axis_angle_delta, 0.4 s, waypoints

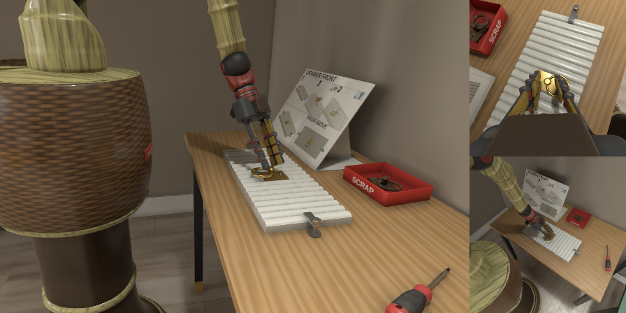R 513 65 50, 38 -37 -84, -76 -65 -5, 31. Base. Camera 430 -694 358, -2 93 -37, 100 3 4

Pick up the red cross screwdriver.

position: 0.7 -4.5 5.3; rotation: -0.51 0.77 0.37 4.9; gripper: 5.5
base: 0.0 0.0 0.0
